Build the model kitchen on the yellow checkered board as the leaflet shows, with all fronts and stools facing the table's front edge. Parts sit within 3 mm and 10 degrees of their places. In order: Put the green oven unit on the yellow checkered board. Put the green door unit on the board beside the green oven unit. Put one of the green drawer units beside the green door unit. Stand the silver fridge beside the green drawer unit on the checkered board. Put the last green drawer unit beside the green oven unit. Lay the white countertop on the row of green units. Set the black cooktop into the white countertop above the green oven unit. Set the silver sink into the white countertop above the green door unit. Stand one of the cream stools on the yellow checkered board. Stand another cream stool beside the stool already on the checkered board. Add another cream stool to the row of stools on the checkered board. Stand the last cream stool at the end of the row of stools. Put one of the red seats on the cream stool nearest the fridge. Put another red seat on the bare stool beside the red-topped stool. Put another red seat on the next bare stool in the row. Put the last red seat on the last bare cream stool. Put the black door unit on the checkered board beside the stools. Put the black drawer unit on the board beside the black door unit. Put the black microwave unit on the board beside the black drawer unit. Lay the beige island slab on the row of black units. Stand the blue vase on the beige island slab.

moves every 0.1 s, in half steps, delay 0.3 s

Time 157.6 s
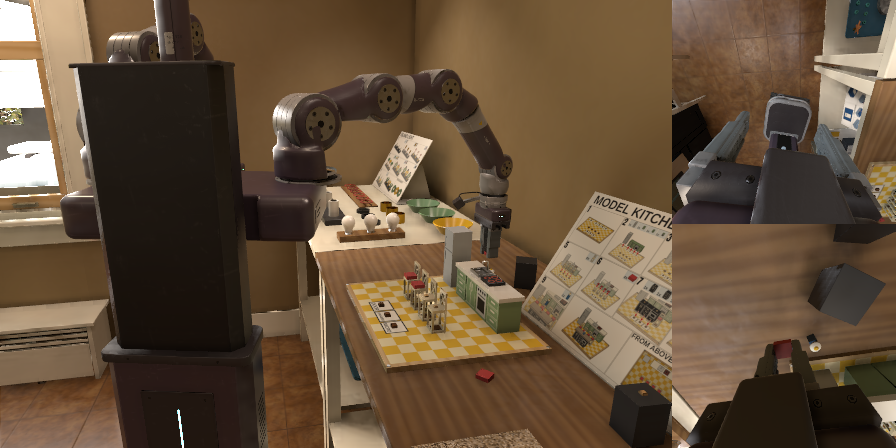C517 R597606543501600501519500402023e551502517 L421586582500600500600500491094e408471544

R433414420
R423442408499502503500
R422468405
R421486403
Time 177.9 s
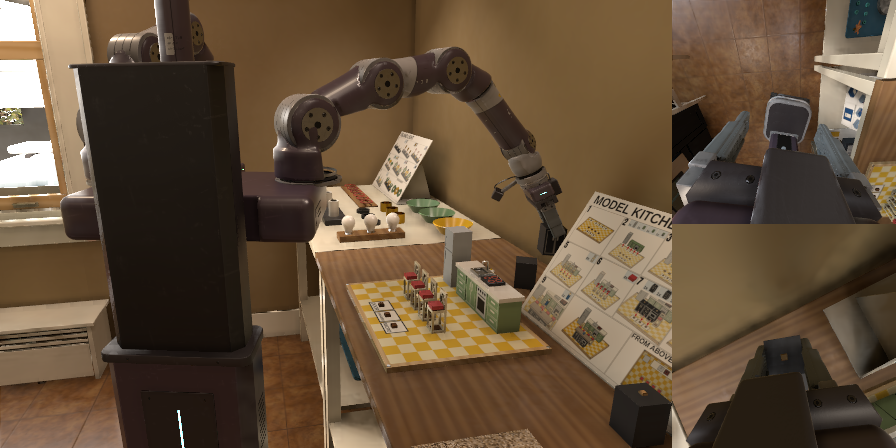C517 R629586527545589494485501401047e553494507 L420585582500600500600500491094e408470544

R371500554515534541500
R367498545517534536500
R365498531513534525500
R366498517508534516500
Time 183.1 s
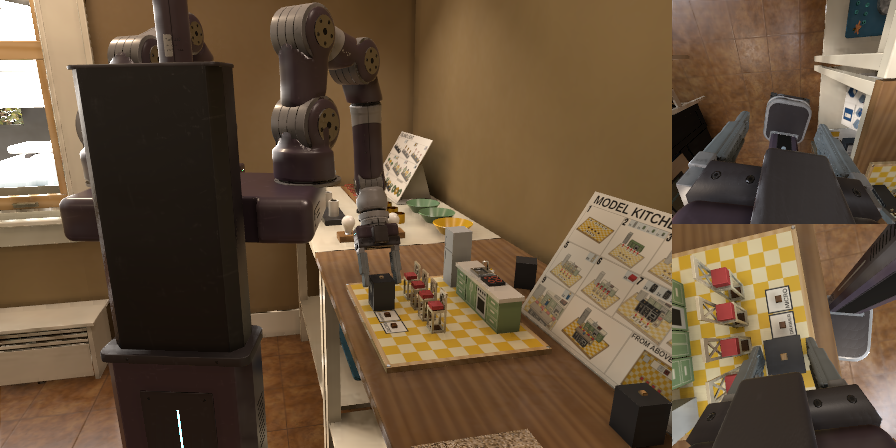C517 R523607494509588453402501482060e507489509 L420586582500600500600500491094e409470545

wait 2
R497484499499500498504
R499466498e497468497 Le501500502
R501438497e500442494 Le500500500
R510420499503502501500e498426482 Le499500498
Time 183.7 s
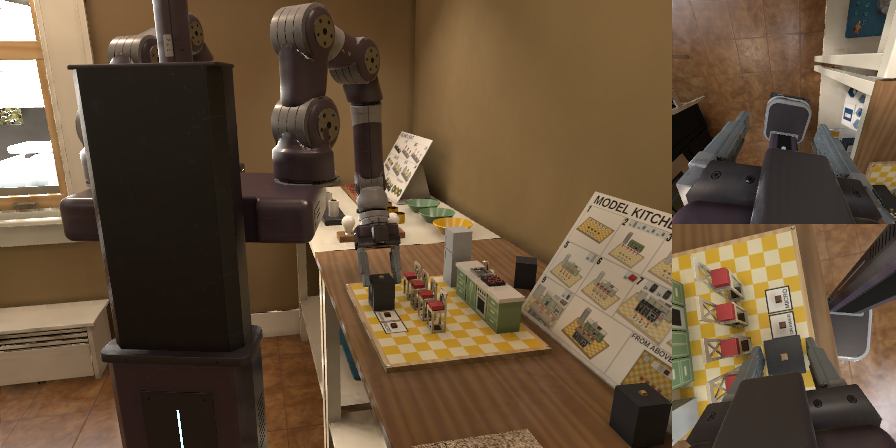C517 R523607494509588454402501482060e507489508 L420585582500600500600500491094e408470544

R529420498505506502500
R554434498511510502500
R583460507527514505500
R605484516545518507500
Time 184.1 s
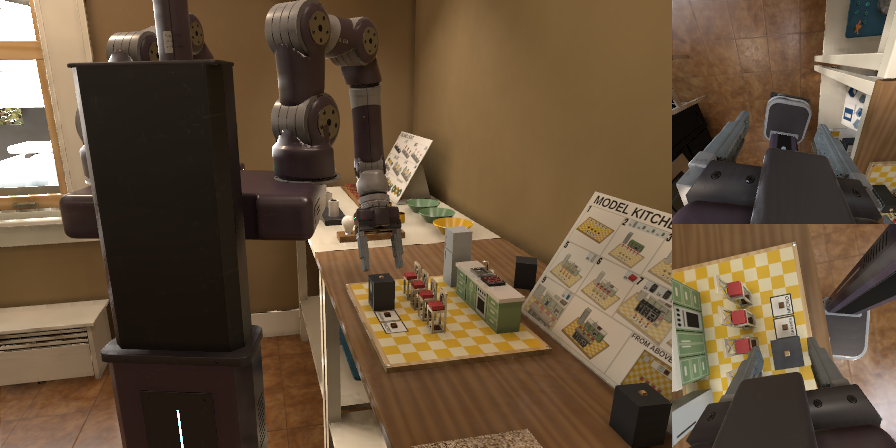C517 R524595494509588454402501483064e506477506 L420586582500600500600500491094e408470544

R621500523554520504500
R629506524553520500500
R633512527537520497500
R630518531520520495500
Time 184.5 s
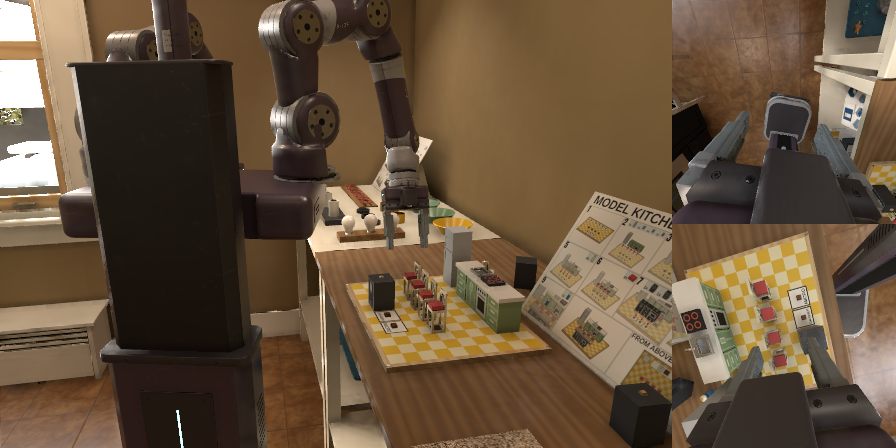C517 R539586495502596472400500493064e514468496 L420586582500600500600500491094e408471544

R625528536509520497500
R622534544505520496500
R620534551507520495500
R618532558513520493500
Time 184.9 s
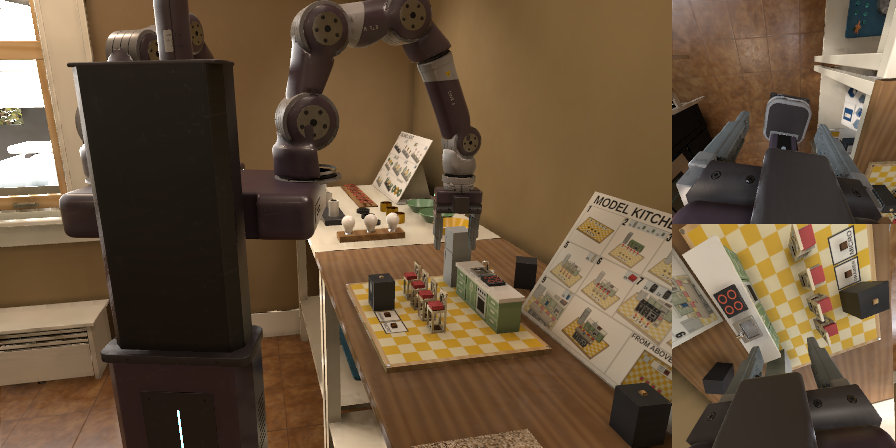C517 R567589500500600499400500507064e531472491 L421585582500600501600500491094e408471544

R611528563517520494500
R604524567519518493500
R588520562514516493500
R569516552511514494500
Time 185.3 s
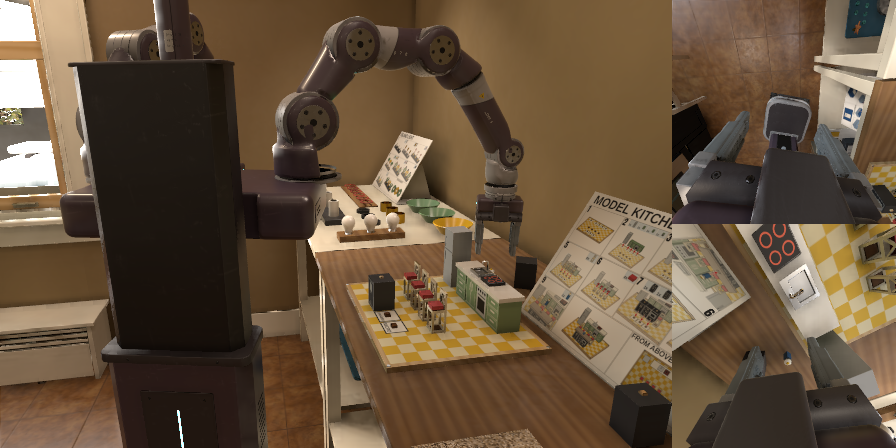C517 R592596510501600504402500522064e545488495 L421586582500600501600500491094e408470544

R547508537507510495500
R527504522503506497500
R512500511
hold
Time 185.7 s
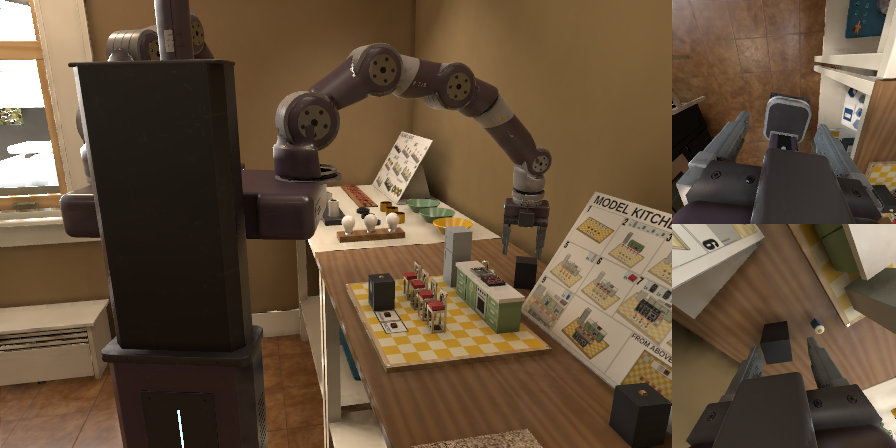C517 R611600523504599513406500533064e554503499 L421585582500600501600500491094e408470544

R500498500501500497500
hold
hold
R497510499
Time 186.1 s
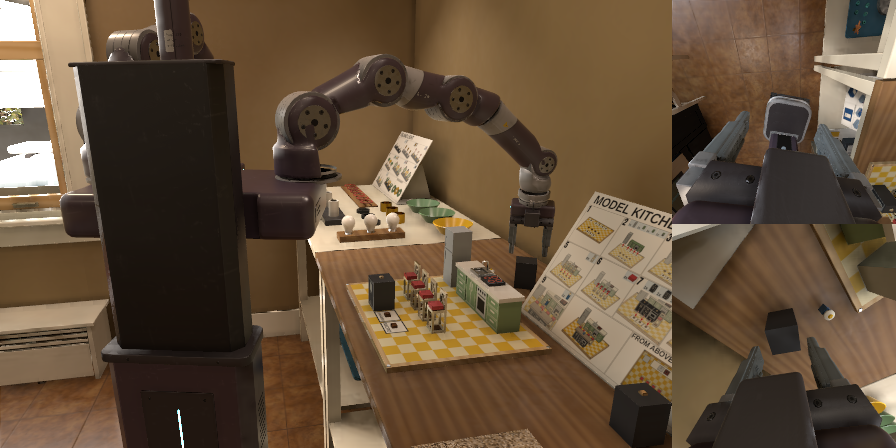C517 R615601526506599514407501536064e555508500 L420585582500600500600500491094e408470544

R497522499
R497530499
R499530498
R497528499
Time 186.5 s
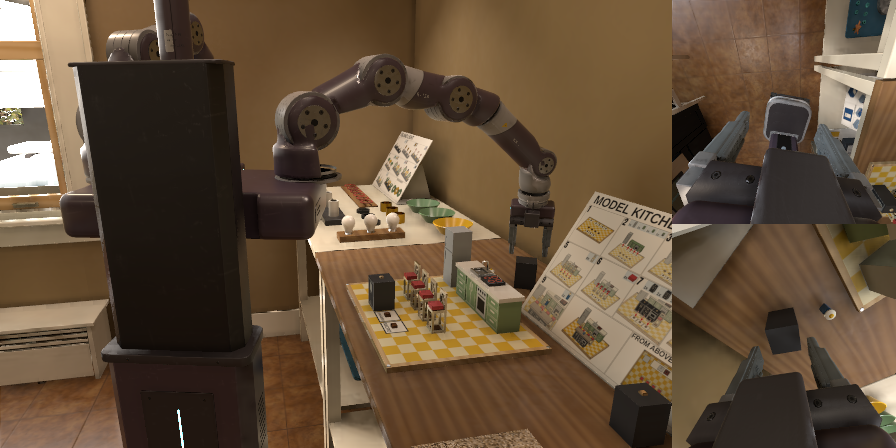C517 R615602526507599514407501536064e555508500 L420585582500600500600500491094e408470544

R497522499
R497514499
R499506498
R497502497
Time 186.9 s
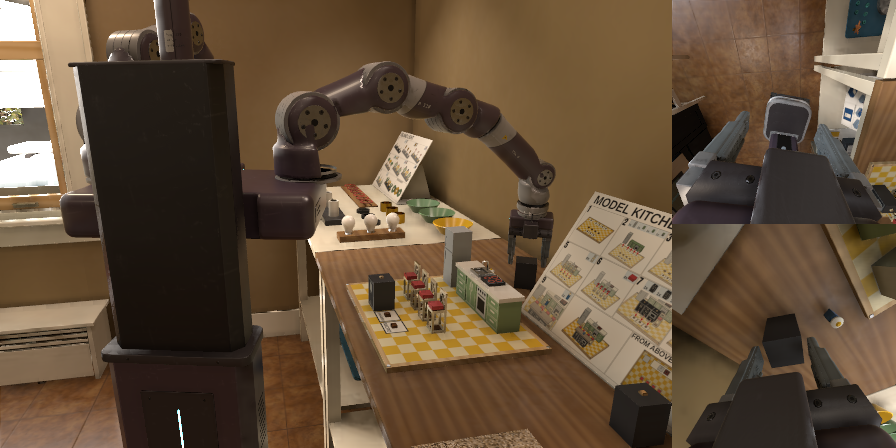C517 R615609526506599514407501536064e556514500 L421586582500600500600500491094e408470544

hold
hold
R499496498500500500471
hold
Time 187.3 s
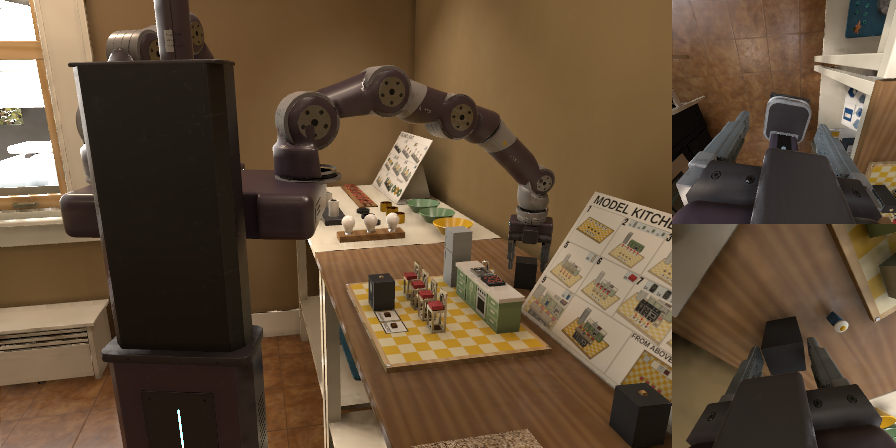C517 R615611526506599514407501536064e556516500 L421586582500600500600500491094e408470544

hold
hold
R497498499
hold
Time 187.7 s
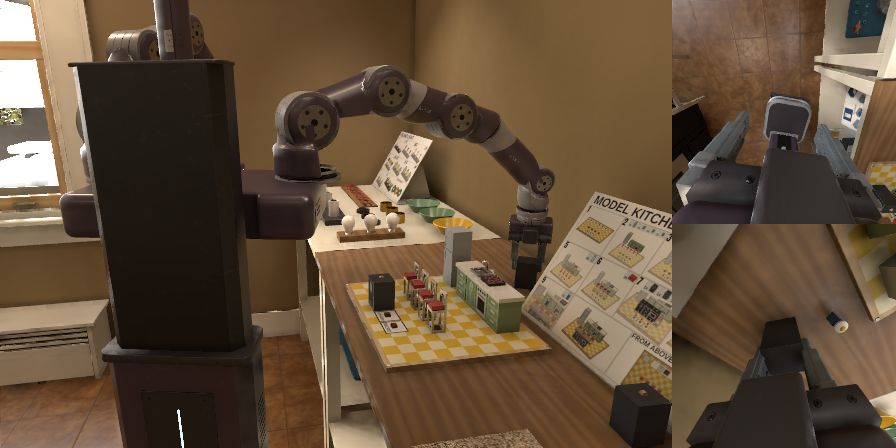C517 R615611526506599514407501536047e556516500 L421586582500600500600500491094e408470544

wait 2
R489482500
R481464500498498501500
R464436500491498503500
R448414502481500507500
R430400506479500507500
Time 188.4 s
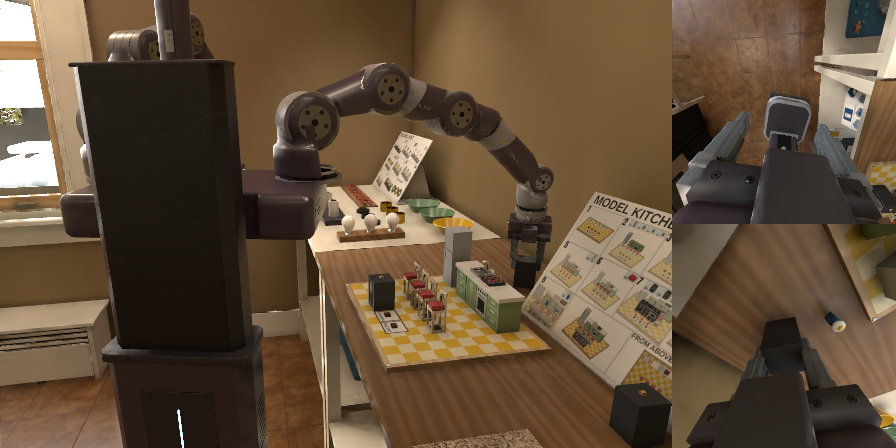C517 R615609526507599514407501536047e556515500 L421586582500600500600500491094e408470544

R420398507486500507500
R419396510499500503500
R426396511512500498500
R440404511518500498500
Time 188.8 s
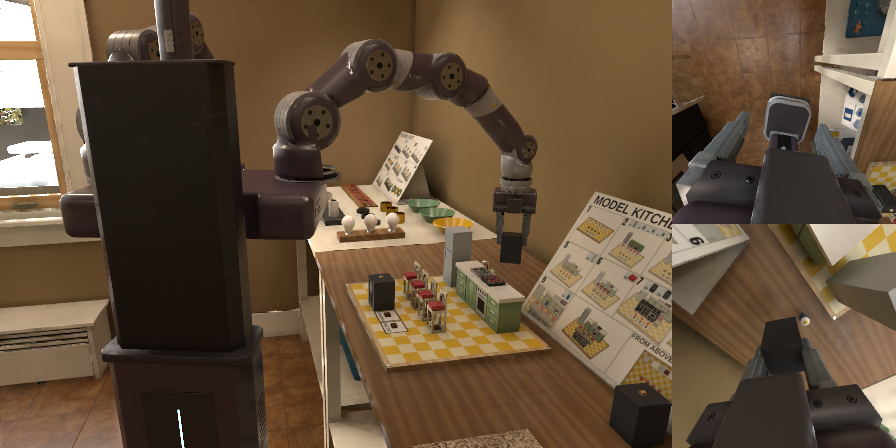C517 R603592528504600503406502535047e550497504 L420586582500600500600500491094e408470544

R452414508516500498500
R468440507510500499500
R480466505
R490486501
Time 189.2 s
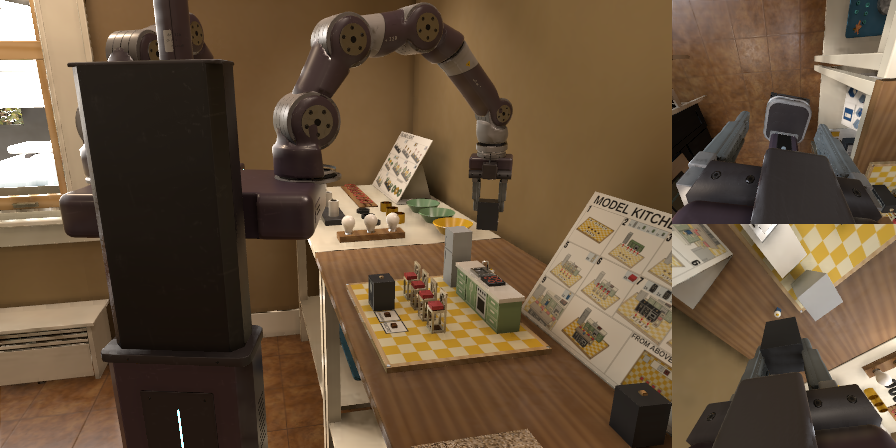C517 R589572530506599511406502535047e537475502 L420585582500600500600500491094e408470544

hold
hold
R497496497
B499500499
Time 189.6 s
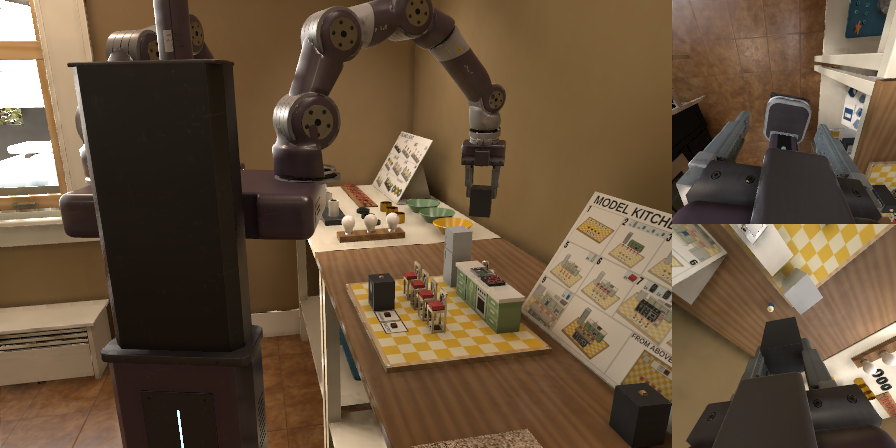C517 R586566532507599514406501535047e532468500 L421586582500600500600500491094e408471544

B492499490
B478498473
B463497455
B453497443
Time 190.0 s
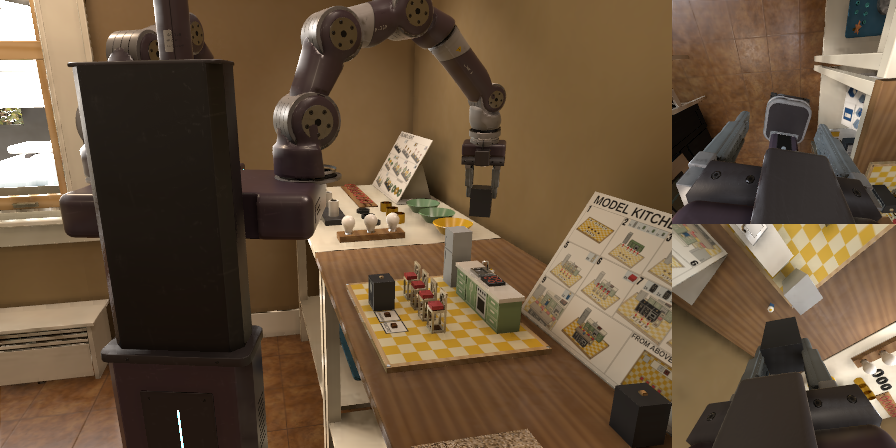C517 R586566531507599514407501536047e531468499 L421586582500600500600500491094e408470544

B449497438
B451497441
B460497451
B473498466
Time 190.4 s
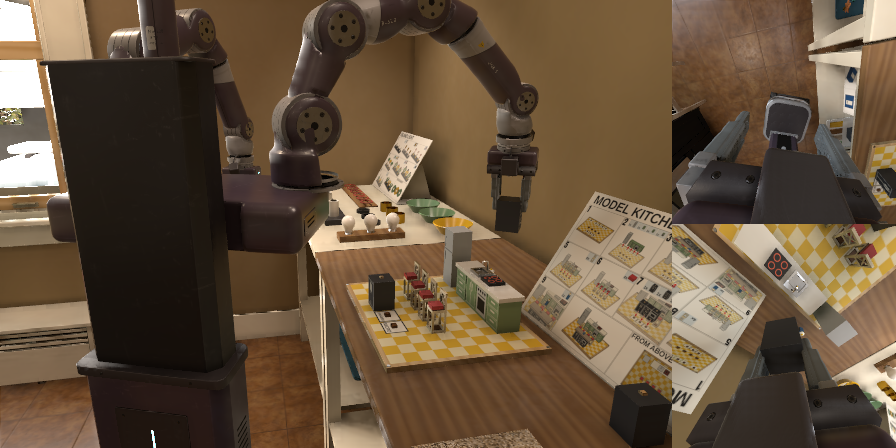C517 R593566493508599513412501548047e534467474 L436585566500600501597500478094e417470533

hold
hold
hold
hold
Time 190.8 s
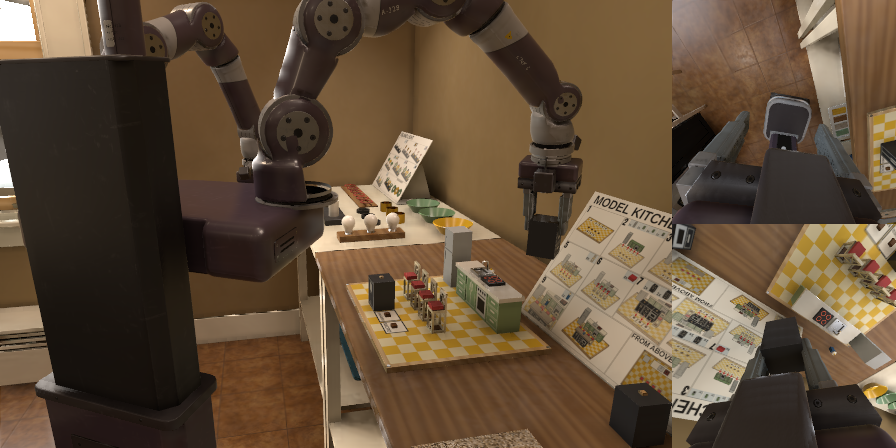C517 R594565457510599513419501559047e533468443 L448585550500600501594500466094e426471518

hold
hold
hold
hold
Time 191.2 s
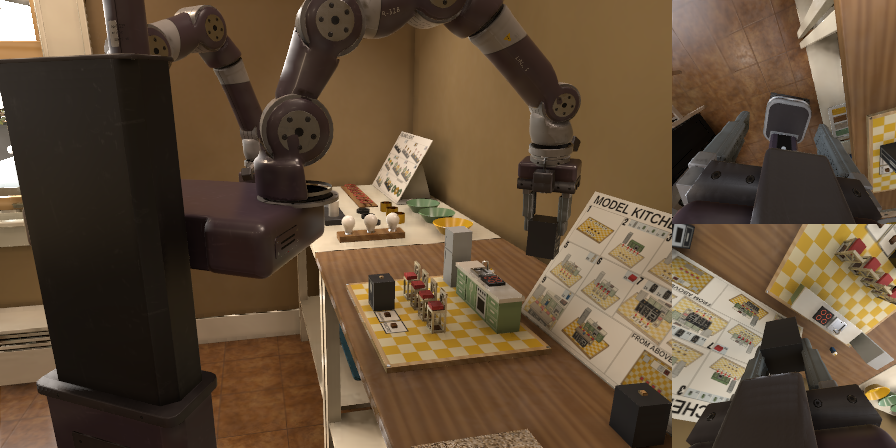C517 R595566460510599512419501558047e533468443 L448586552500600500594500466094e426471518

hold
hold
hold
R493496498500494500500
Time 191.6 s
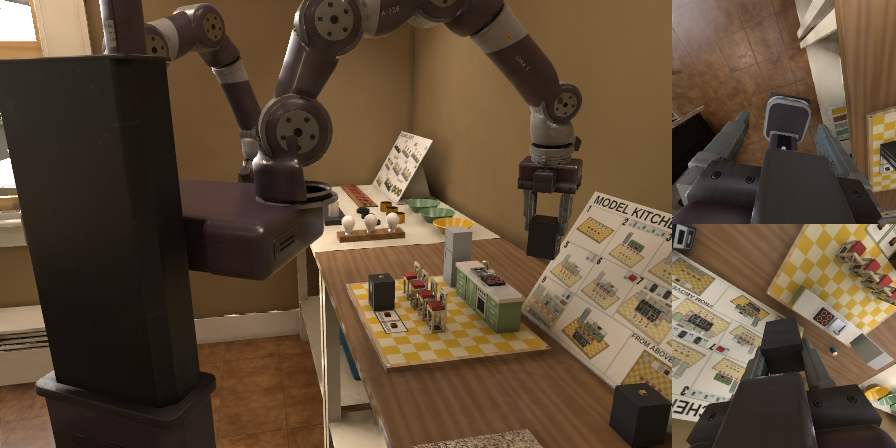C517 R594566459510599512419501558047e533468443 L448586551500600500594500466094e426470518

R485496501500484500500
R477498506500468500500
R467498509498454501500
R459496510496444501500
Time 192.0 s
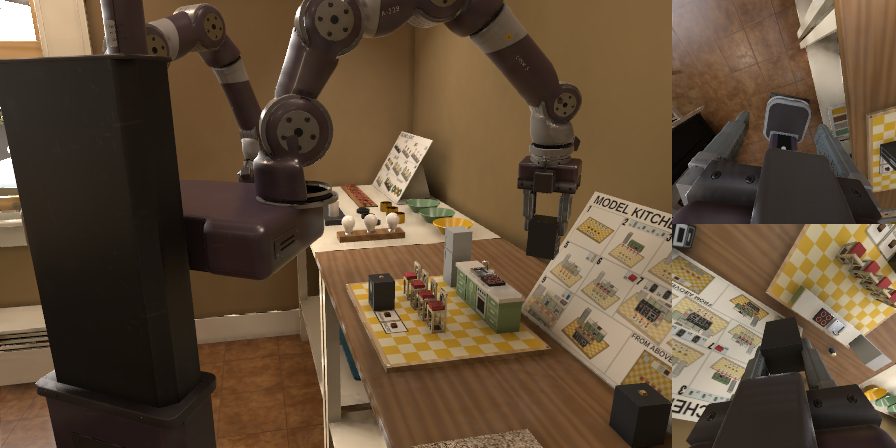C517 R594566459510599512417501556047e533468443 L448585551500600500594500466094e426470518

R455496510494436502500
R453498510492434503500
R455498510492434501500
R455498510491432499500
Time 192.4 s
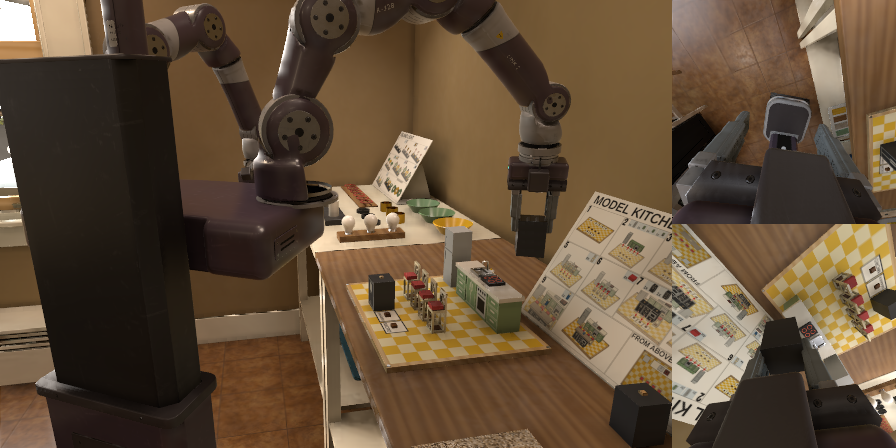C517 R587566462505599512403502524047e531466443 L448586551500600500594500466094e426470518

R455498510491432499500
R455496510493432498500
R455496510493432498500
R457498509495434498500
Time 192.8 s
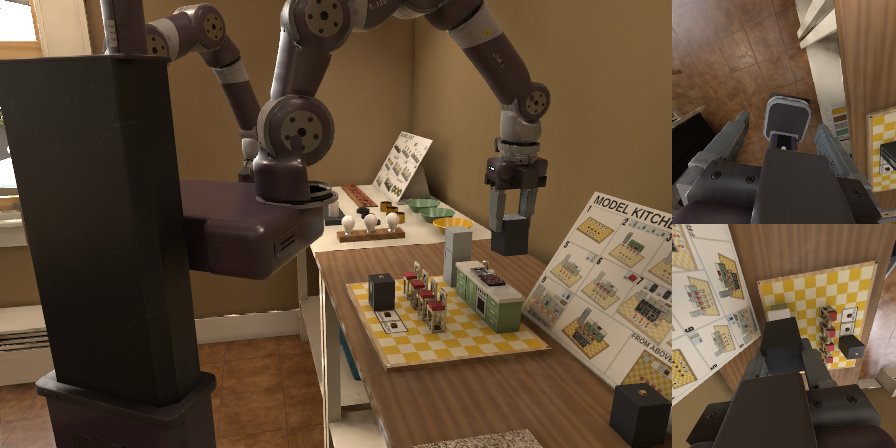C517 R578566464500600506403502474047e527464446 L448586551500600500594500466094e426470518

R457498511495434498500
R457496511497434497500
R455496512499432498500
R455498512500432500500
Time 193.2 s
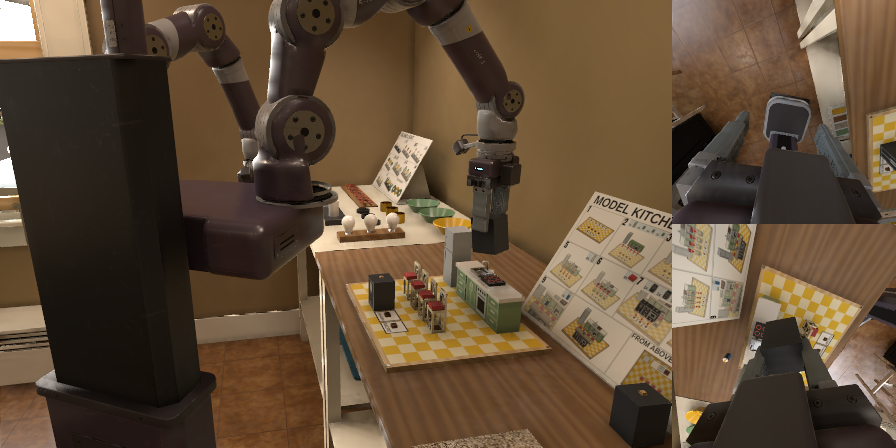C517 R570566467501600501428501431047e522461448 L448586551500600500594500466094e426470518

R455498512501434502500
R455498512501434502500
R455498512500432500500
R455498512500432500500
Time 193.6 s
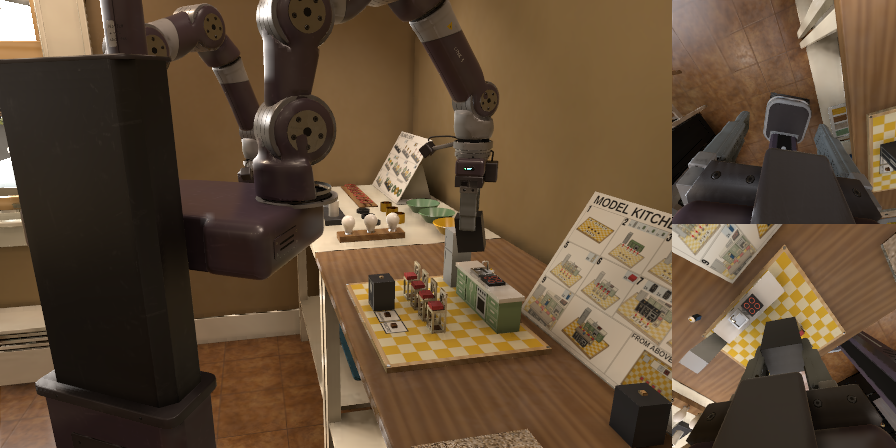C517 R561566470502600500470501405047e516459450 L448586551500600500594500466094e426470518

R457496511499434503500
R455496512498434505500
R455498512498432507500
R455498512498432507500
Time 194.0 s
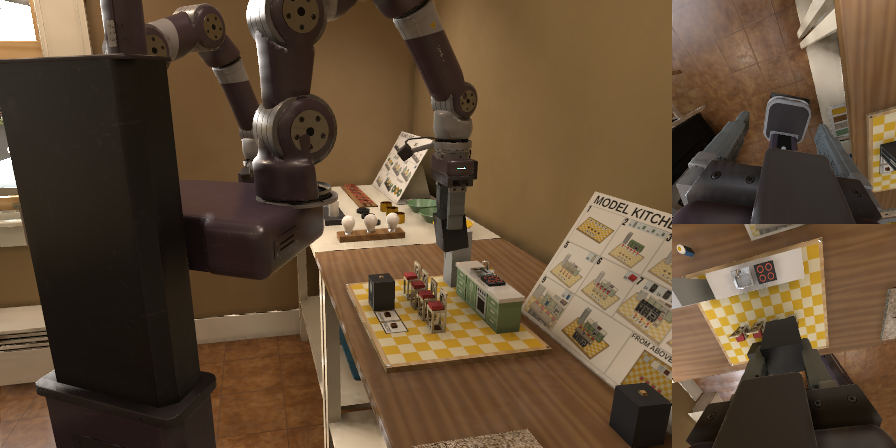C517 R552566473501600500519500402047e511457450 L448586551500600500594500466094e426470518

R455498510496432506500
R457500509494432506500
R457506509494434506500
R457522509493434505500
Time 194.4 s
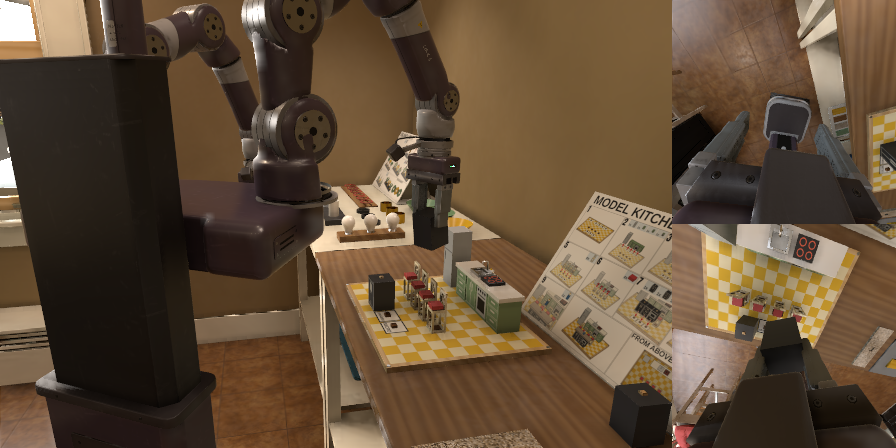C517 R543566476498600498564500423047e508456452 L448586551500600500594500466094e426470518

R458542508492434503500
R460560508494434502500
R462572507494438502500
R467578508498446501500
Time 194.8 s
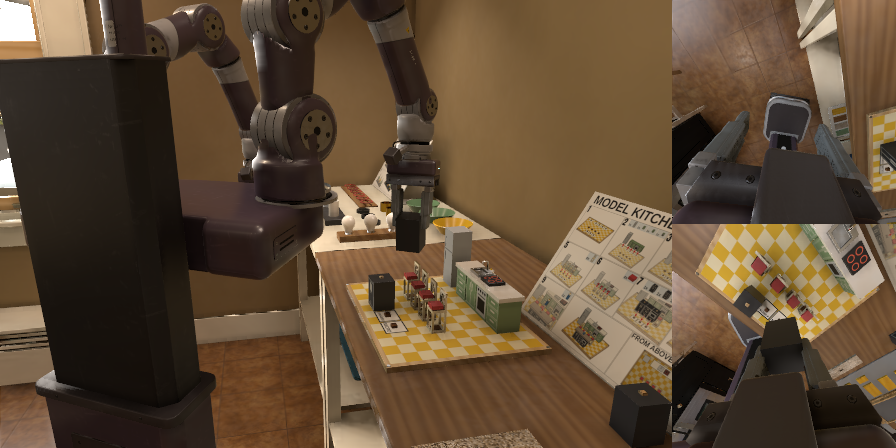C517 R534570478497599490593499463047e505456455 L448585551500600500594500466094e426470518

R473580507500458500500
R480578505502472499500
R488574502502482499500
R494564500
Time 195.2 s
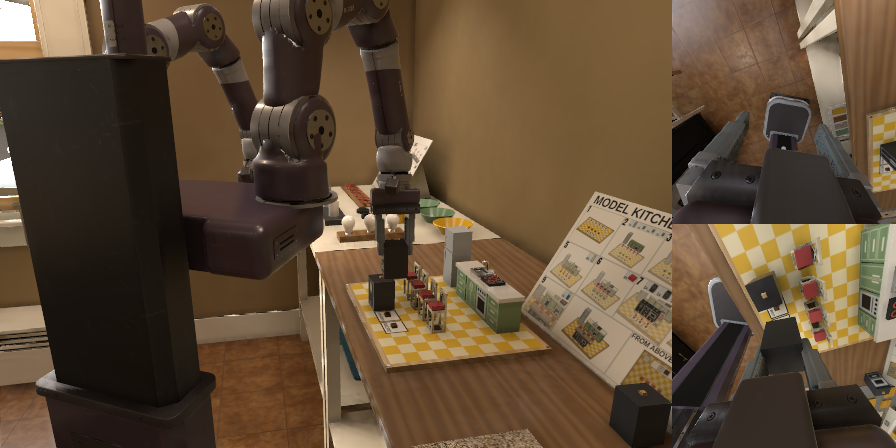C517 R527586481501599486600500505047e507464465 L448586551500600500594500466094e426470518

R497550499
R499534498
R499520498
hold
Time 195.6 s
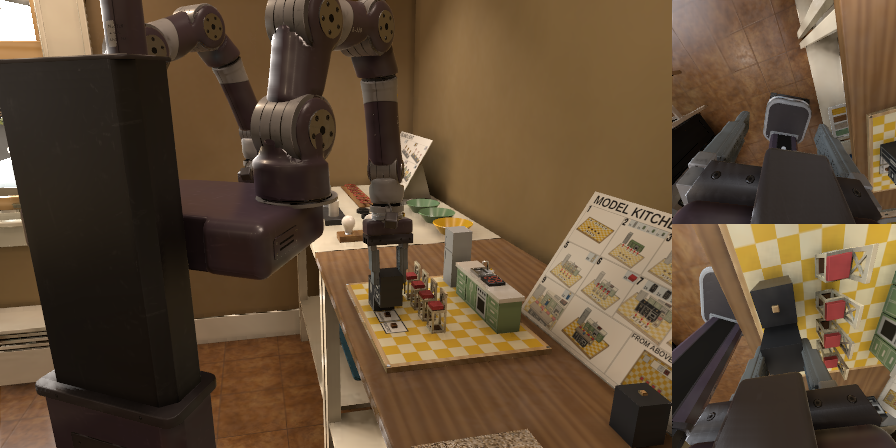C517 R525601481503599486598500517047e510477473 L448586551500600500594500466094e426470518

R497500499
hold
hold
hold
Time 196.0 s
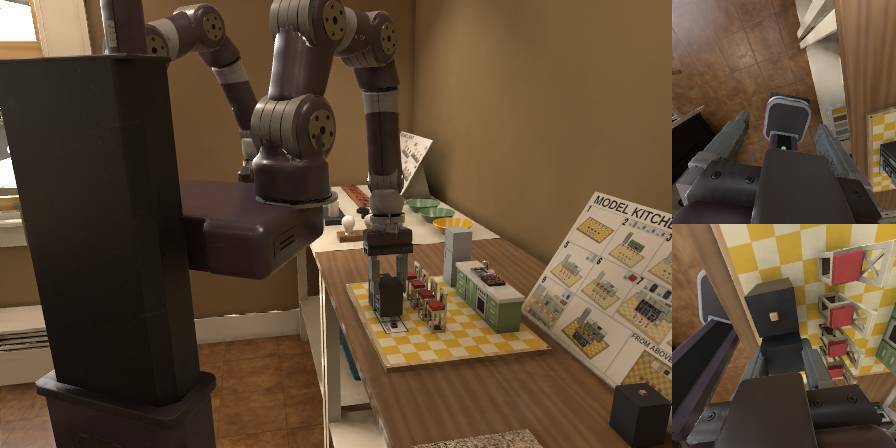C517 R525605482503599486599499517047e512481474 L448586551500600500594500466094e426470518

R497502503
R496506508
R496506506
R496506501500500500500
R497506499
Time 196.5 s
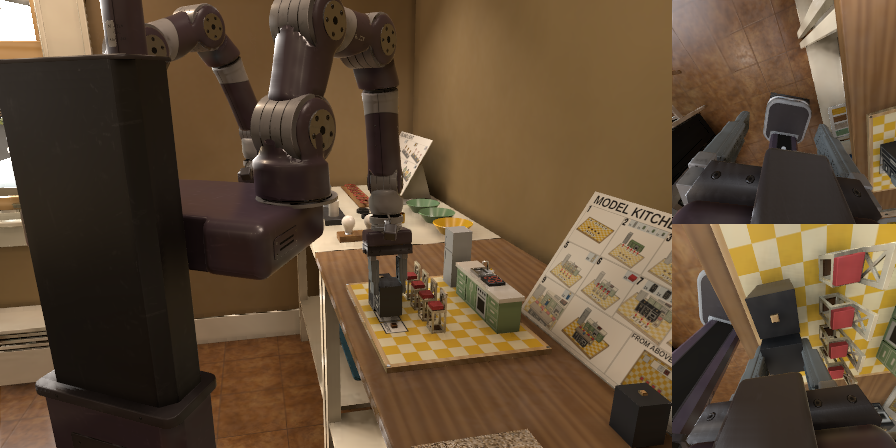C517 R524606482503599486599499517047e512482475 L448585551500600500594500466094e426470518

R499506498
R499506498
R497508499
hold
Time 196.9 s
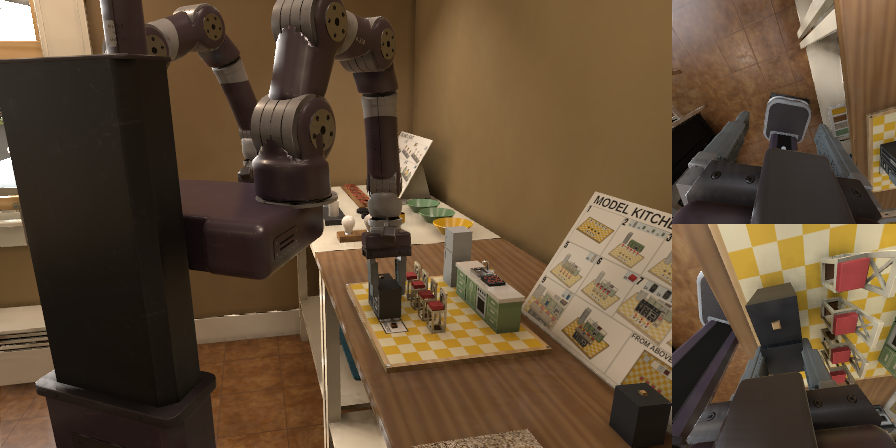C517 R524607483503599486599499517047e512483476 L448585551500600500594500466094e426470518

hold
R497498499500500500513
hold
hold
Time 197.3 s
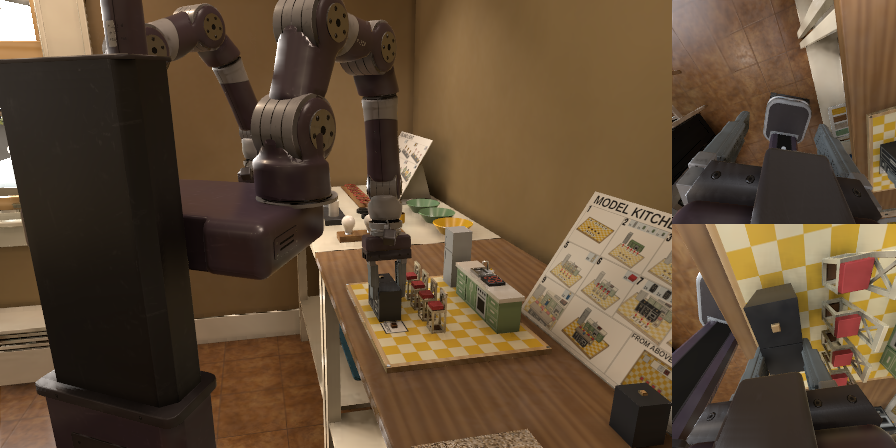C517 R524609483503599486599500517047e512485476 L448586551500600500594500466094e426470518

R499498498
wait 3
R499484498500500500504
R499466498
R501440497
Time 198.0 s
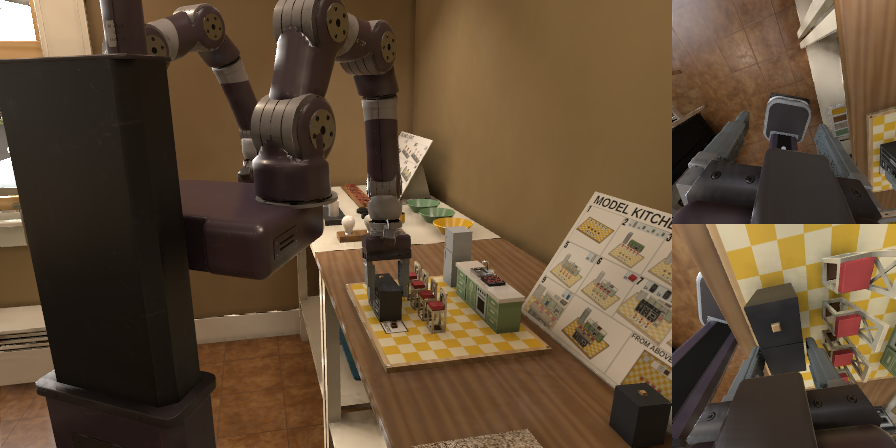C517 R524609483503599486599500517060e512485476 L448586551500600500594500466094e426470518

R504422492500504500500
R517428477500512500500
R532448459503522501500
R555472438504532501500
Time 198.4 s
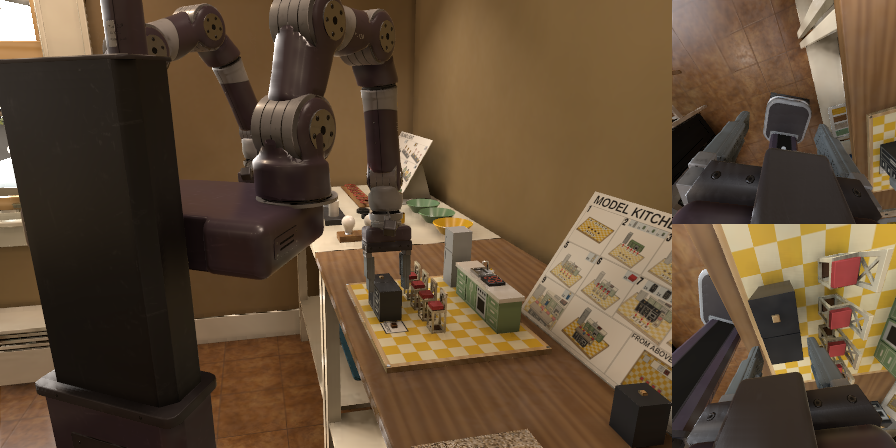C517 R525602483503599486599500517064e511478474 L448586551500600500594500466094e426470518

R570488422508540499500
R578496413512546498500
R579498413512548498500
R583500411511548496500
